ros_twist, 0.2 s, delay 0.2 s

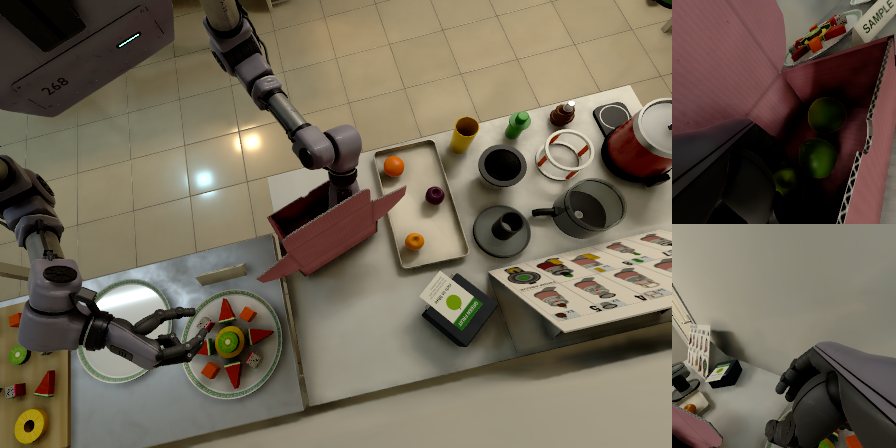R 403 -165 248, 3 77 -64, 100 -4 0, 31, tips 15 24 124, 22 69 125, 5 69 125, -11 40 66, -27 38 60. L 338 200 32, 2 0 -100, -79 62 -1, 35, tips 15 -18 124, 22 -67 125, 5 -69 125, -12 -43 55, -28 -41 50. Base. Camera 625 90 938, -30 10 -95, 58 80 -10

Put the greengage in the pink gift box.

right_twist: {linear: {x: 0.000, y: 0.000, z: 0.000}, angular: {x: 0.00, y: 0.00, z: 0.00}}
right_gripper: {position: 0.031}
right_thumb: {thumb_x: 0.000, thumb_y: 0.000, thumb_z: 0.000}
right_index: {index_x: 0.000, index_y: 0.000, index_z: 0.000}
right_middle: {middle_x: 0.000, middle_y: 0.000, middle_z: 0.000}
right_ring: {ring_x: 0.000, ring_y: 0.000, ring_z: 0.000}
right_little: {little_x: 0.000, little_y: 0.000, little_z: 0.000}
left_twist: {linear: {x: 0.000, y: 0.000, z: 0.000}, angular: {x: 0.00, y: 0.00, z: 0.00}}
left_gripper: {position: 0.036}
left_thumb: {thumb_x: 0.000, thumb_y: 0.023, thumb_z: 0.002}
left_index: {index_x: 0.000, index_y: -0.015, index_z: 0.002}
left_middle: {middle_x: 0.000, middle_y: -0.015, middle_z: 0.002}
left_ring: {ring_x: 0.000, ring_y: 0.000, ring_z: 0.000}
left_little: {little_x: 0.000, little_y: 0.000, little_z: 0.000}
cmd_vel: {linear: {x: 0.000, y: 0.000}, angular: {z: 0.00}}
